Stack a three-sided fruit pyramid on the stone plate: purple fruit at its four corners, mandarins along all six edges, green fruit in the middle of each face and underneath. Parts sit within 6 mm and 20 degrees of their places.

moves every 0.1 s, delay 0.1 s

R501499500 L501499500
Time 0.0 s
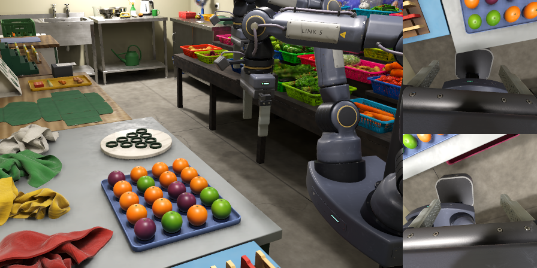C522 R530568545500600500482500598110e597527581 L531583467500600500482500598110e604528438

B501498497
B505494489
B510487477
B515480466
L500500502 B519474456
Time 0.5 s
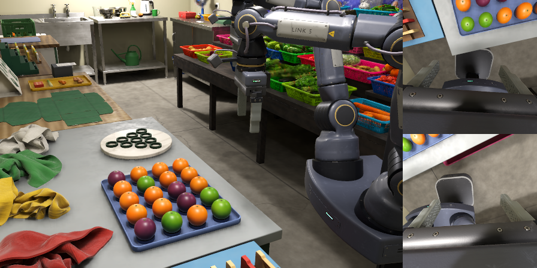C522 R528567556500600500488500599110e597527587 L524583477500600500488500599110e594528445

B523469447
B526464437
B528459431
B530456426
B532454422
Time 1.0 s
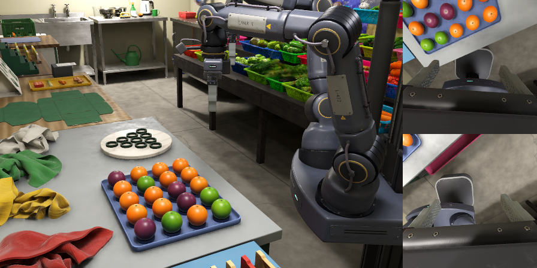C522 R525567597500600500512500599110e600527612 L504583522500600500511500599110e565528474

B532454421
B532453420
B532454422
B530456426
B528459431
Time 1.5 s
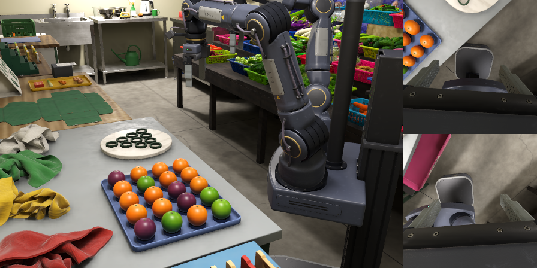C522 R536568648500600500539500592110e612527640 L494583582500600500539500592110e538528517

B526464437
B523469445
B519474455
B514480466
B510487476
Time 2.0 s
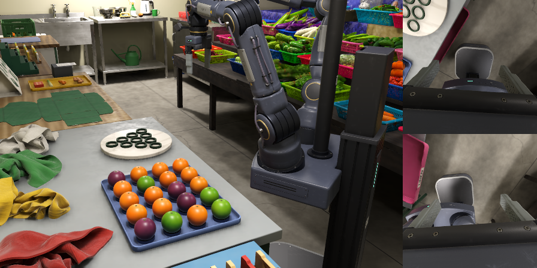C522 R551568678500600500556500583110e624527656 L497583622500600500556500583110e528528550

B505494488
hold
hold
hold
hold
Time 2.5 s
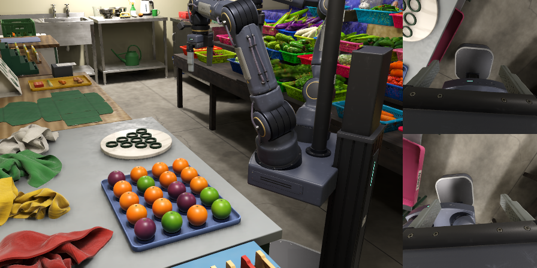C522 R553568681500600500558500581110e626527657 L498583625500600500558500582110e528528553

hold
hold
L500500498500500500460
L499501494500500500460
L498503488500500500460
L495507477500499500460
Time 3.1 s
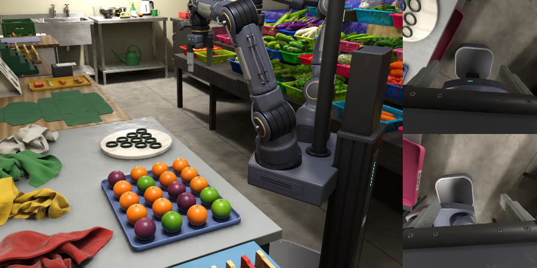C522 R553568681500600500558500581110e626527657 L497583624500600500558500582098e528527551

L491511467500498500500
L488515458500497500500
L486517452500497500500
L485518449500497500500
L486517450500497500500
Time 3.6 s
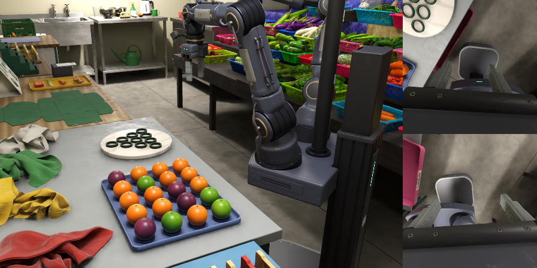C522 R553568681500600500558500581110e626527657 L491591604500600500554500584065e533526536

L486517450500496500500
L486518448500496501500
L487518450500497501500
L486518451500497500500
L485517450500496500500
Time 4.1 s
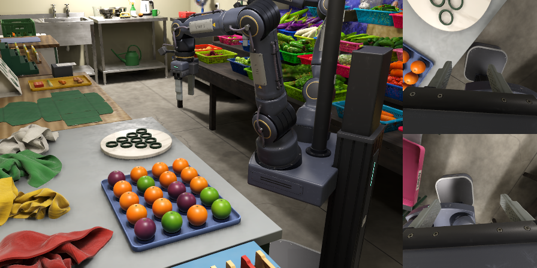C522 R553568681500600500558500581110e626527657 L483601577500600500549500587065e540527524

L486517451499496500500
L487518450499497500500
L486518449500497500500
L486517450500497501500
L486517450499496501500
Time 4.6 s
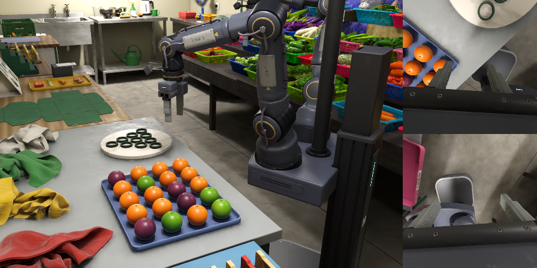C522 R553568681500600500558500581110e625527657 L475611550501600501543499590065e543527522

L486518450499496500500
L486518451500497500500
L486518449500497501500
L486517449500496501500
L486517450500496500500
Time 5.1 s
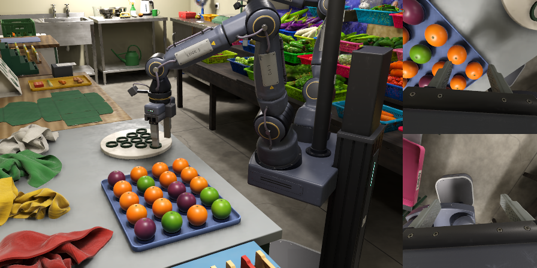C522 R553568681500600500558500581110e625527657 L467621523500600501537499593065e536528525

L486517452499497500500
L488516456499497501500
L490513462
L493509474500498500500
L496505484
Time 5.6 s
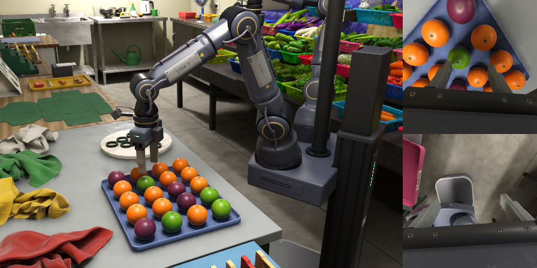C522 R553568681500600500558500581110e625527657 L460629500500600500532500595065e522532527

L499501493
L501499498
hold
hold
hold
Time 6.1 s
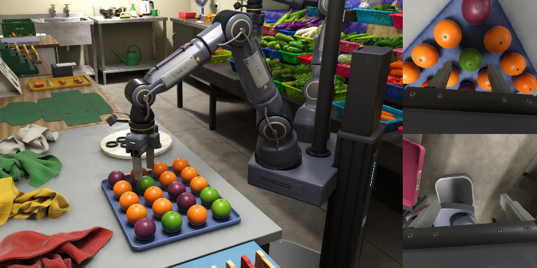C522 R553568681500600500558500581110e625527657 L459630498500600500531500595065e521533527

hold
hold
L502498500
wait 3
L502508500
L502518501
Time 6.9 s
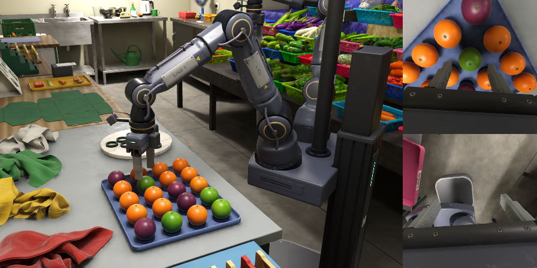C522 R553568681500600500558500581110e625527657 L459630498500600500531500595065e520533527

L501524501
L501525500500500501495
L501518500
L502510500
L501503500
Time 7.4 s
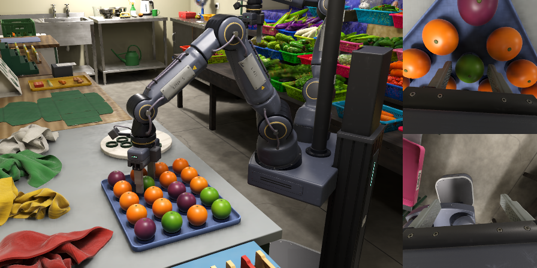C522 R553568681500600500558500581110e625527657 L460642498500600500532500595065e515536527

L501500500500500500495
L501499500500500500495
L501499500500500500495
L501499500500500500495
L501499500500500500495
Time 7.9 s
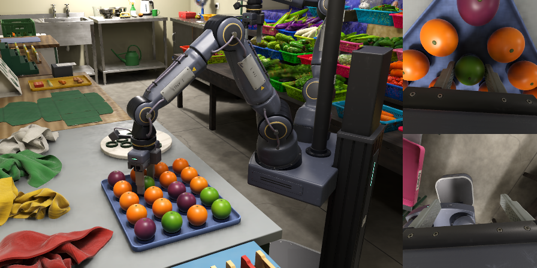C522 R553568681500600500558500581110e625527657 L460642498500600500532500595052e515536527

hold
L501499500500500500495
hold
hold
L501497500
L501494500
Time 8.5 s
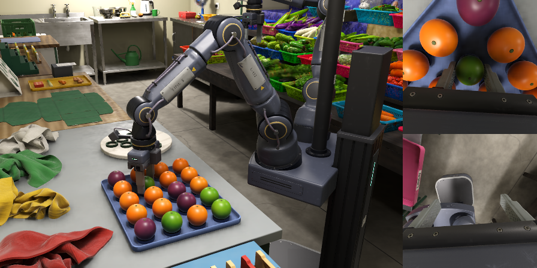C522 R553568681500600500558500581110e626527657 L460642498500600500532500595048e515536527

L500489501
L500482502
L500471507
L498463514
L495462527500501500500
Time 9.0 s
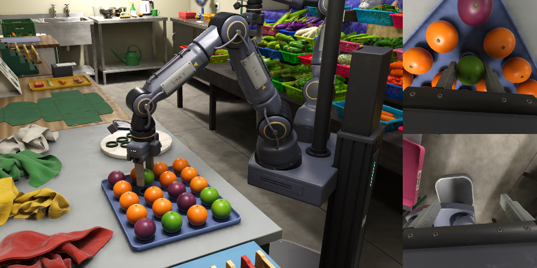C522 R553568681500600500558500581110e625527657 L459632500500600500532500595048e521532528

L492467538
L490478546500502500500
L489487550
L489496552500501500500
L489501553500501500500
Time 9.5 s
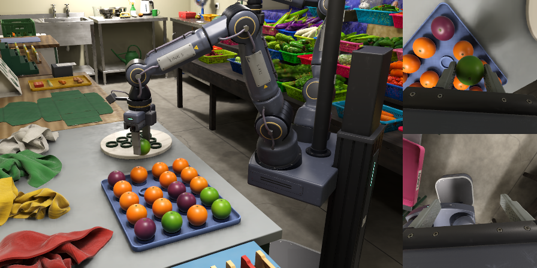C522 R553568681500600500558500581110e625527657 L454620523500600500534500594048e525530531

L489504552500502500500
L488505552
L489505552501501501500
L489505553501502501500
L488504552e483507527
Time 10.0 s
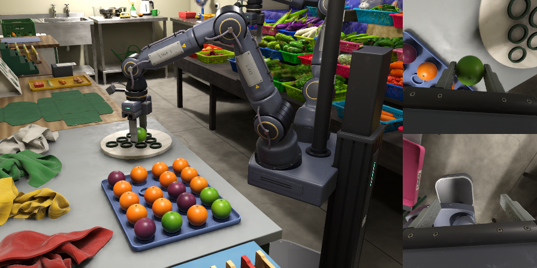C522 R553568681500600500558500581110e626527657 L447623551500600500536500593048e517532540

L488505552500501500500
L489505552500501500500
L490505549501502500500
L491505543
L492506537
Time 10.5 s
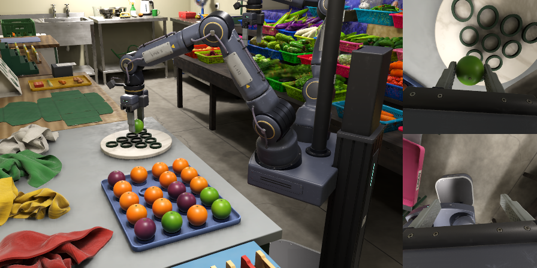C522 R553568681500600500558500581110e626527657 L441626578500600500539500592048e509538555

L495507524
L497507512500501500500
L499504504
hold
hold
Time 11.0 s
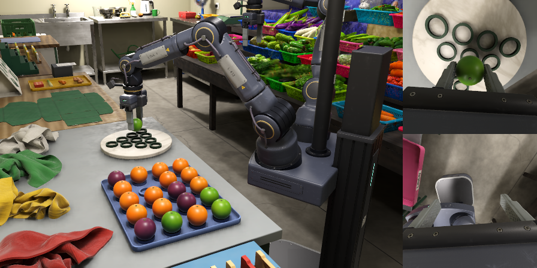C522 R553568681500600500558500581110e626527657 L438629588500600500540500592048e506541560

hold
hold
L501499499
hold
L501499499
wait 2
L501506499
L501513499
L501518499
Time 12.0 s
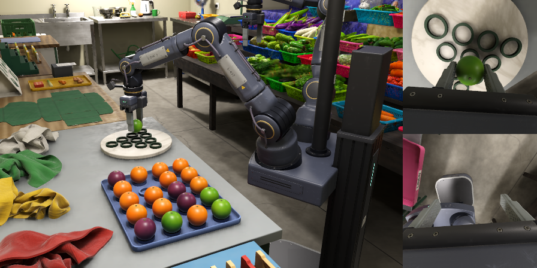C522 R553568681500600500558500581110e626527657 L439632587500600500540500592048e505542560

L501518499
L501513499
L501507500500500501516
hold
hold
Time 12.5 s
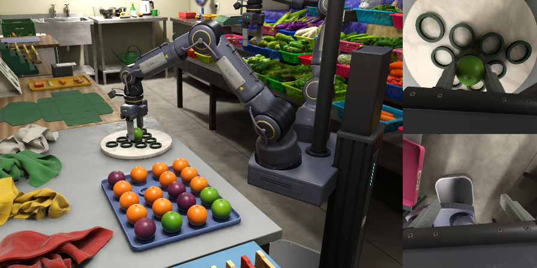C522 R553568681500600500558500581110e626527657 L439639587500600500540500592048e503543561

hold
hold
hold
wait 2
L501498499
L501495499
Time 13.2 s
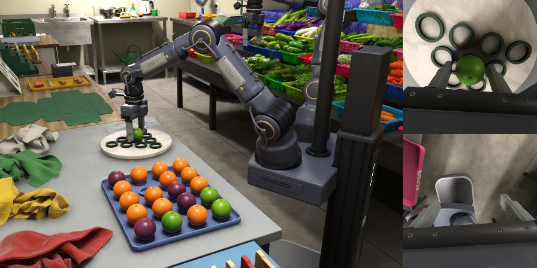C522 R553568681500600500558500581110e626527657 L439638587500600500540500592064e503543561

L501490499
L501483499
L503472496
L504462492
L508458483
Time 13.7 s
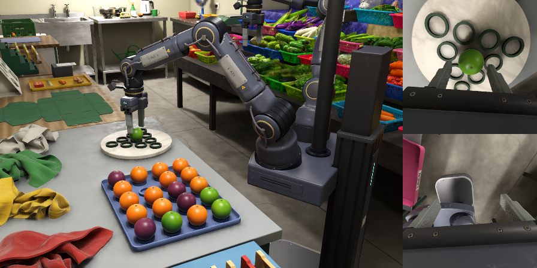C522 R553568681500600500558500581110e626527657 L439627585499600500540500592064e507539558

L512459475
L517469464
L519482456
L521496452
L521504452
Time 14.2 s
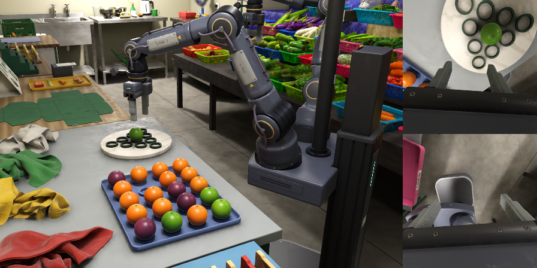C522 R553568681500600500558500581110e626527657 L448614566499600500540500592064e519531543

L522511452
L521515454
L520517454
L520517455
L521518454
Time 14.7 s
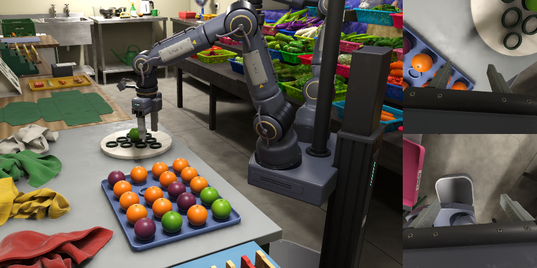C522 R553568681500600500558500581110e626527657 L459622541500600500540500592064e529528532

L520517456
L518515460
L515512466
L511508477
L507505486
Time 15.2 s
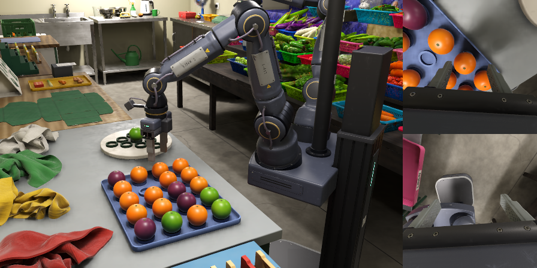C522 R553568681500600500558500581110e625527657 L467630522500600500540500592064e533528527

L504502494
L502500498
hold
hold
L501508500
L501517500
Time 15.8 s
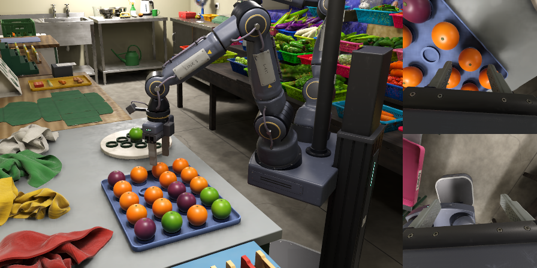C522 R553568681500600500558500581110e625527657 L468630520499600500540500592064e532528527

L501524500
L501524500500500500495
L501518499
L501510500
L501504500500500500495
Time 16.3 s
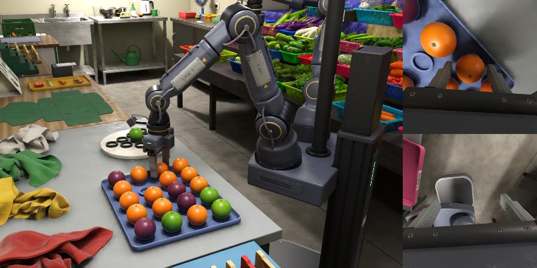C522 R553568681500600500558500581110e626527657 L468642520500600500540500592059e525530530

hold
L500499500500500500495
hold
L501498500500500500495
hold
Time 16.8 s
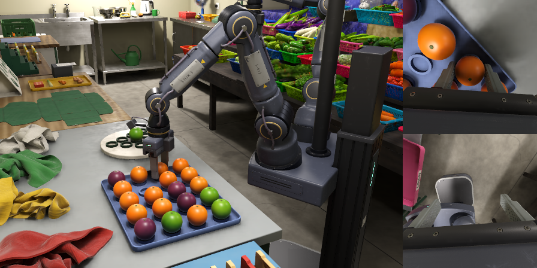C522 R553568681500600500558500581110e625527657 L467642521500600500540500592050e524531530

L501499499
hold
L501499500500500501496
hold
hold
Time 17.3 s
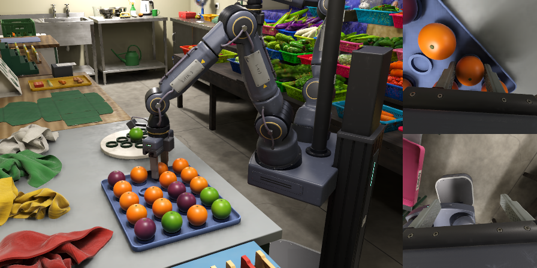C522 R553568681500600500558500581110e625527657 L467642521500600500540500592048e525530530

L501497500
L501495500
L500488501
L499481504
L494473515
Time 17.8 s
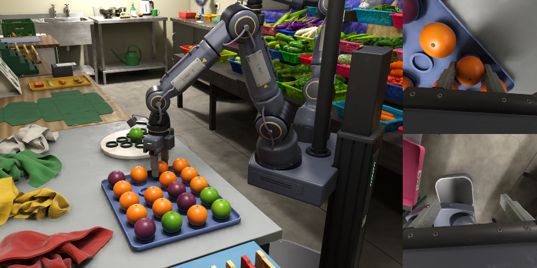C522 R553568681500600500558500581110e626527657 L467639521500600500540500592048e528529529

L489469526500501499500
L484474538500503499500
L481483545500503500500
L479489549500503500500
L478490552501503500500
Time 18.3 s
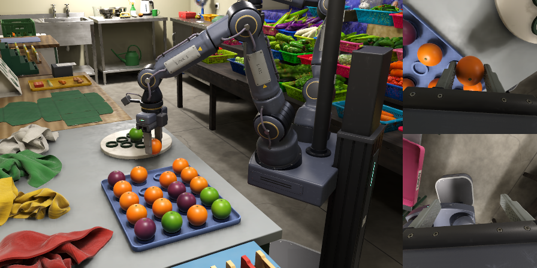C522 R553568681500600500558500581110e625527657 L459627539500600499543500590048e526529533

L478491551501503500500
L479491550500503501500
L478491550500503501500e481508530
L478491551500503500500
L478492550500503500500
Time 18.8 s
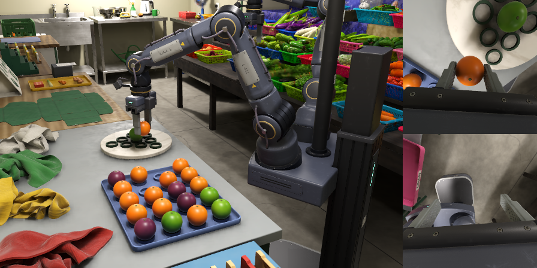C522 R553568681500600500558500581110e626527657 L447622566500600499548500588048e515534548

L479493550501503501500
L478497550501503501500
L479503548500503500500
L483513539500503500500
L488521529501503501500
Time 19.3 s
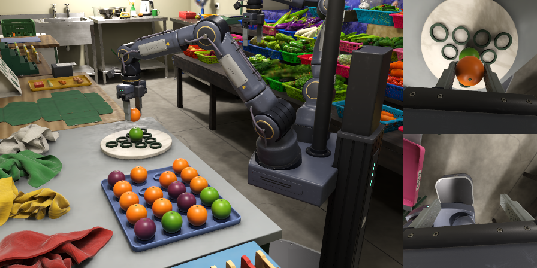C522 R553568681500600500558500581110e626527657 L435622593501600499553500585048e503544564

L494520514
L498514505
L500507501500501500500
hold
hold
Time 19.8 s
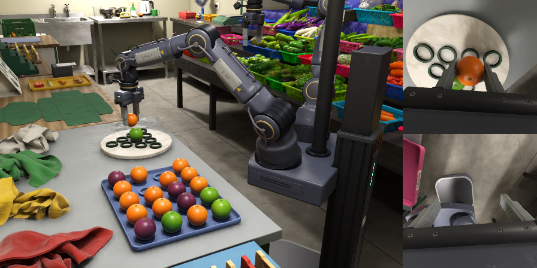C522 R553568681500600500558500581110e626527657 L432630599500600500555500584048e500548567

hold
L501505499
L501513499
L501518499
L501518499
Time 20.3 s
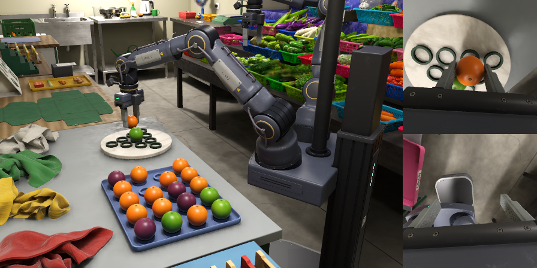C522 R553568681500600500558500581110e626527657 L433633599500600500555500583048e499549568

L501513499
L501508500500500500516
hold
hold
hold
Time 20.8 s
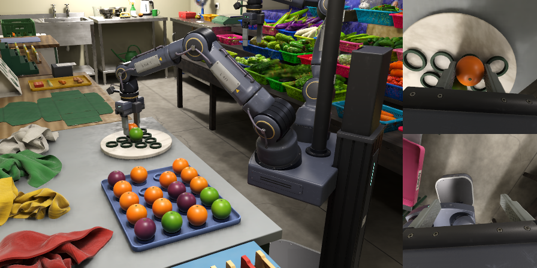C522 R553568681500600500558500581110e626527657 L433639599500600500555500583048e498550568

hold
hold
hold
hold
L501498499
L501495499
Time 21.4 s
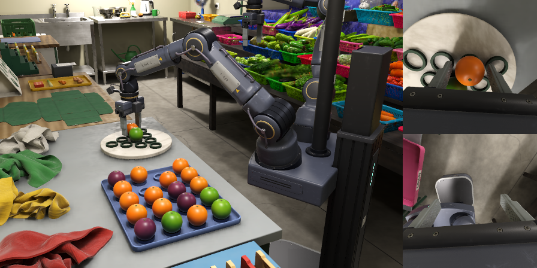C522 R553568681500600500558500581110e626527657 L433639599500600500555500583064e498550568

L501488499
L502480498
L504468496500498500500
L506457492500497500500
L512452484500497500500
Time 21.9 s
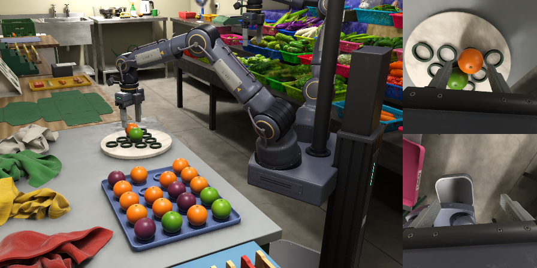C522 R553568681500600500558500581110e626527657 L434625597500600500553500585064e502545565

L518455476500497500500
L524463466500496500500
L529475460500496500500
L532488456500496500500
L533498454500496500500
